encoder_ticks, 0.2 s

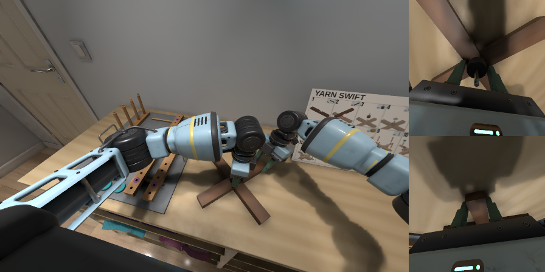R joints 104 24 -84 68 98 -86 -92, 569 -123 23, -22 24 -94, -72 -70 -1, 40. L joints 100 7 -78 88 73 -99 166, 478 -28 46, -1 0 -100, 100 -2 -1, 50. Torso joints 399. Base. Head 14 43. Camera 197 20 489, 71 17 -68, 24 -97 0
3237,2326,1096,2824,3165,1064,1002,40,3186,2130,1159,3049,2874,925,3942,50,399,0,0,2048,2205,2536

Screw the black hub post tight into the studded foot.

3237,2326,1096,2824,3165,1064,1001,39,3186,2130,1159,3049,2874,925,3943,50,399,0,0,2048,2203,2534
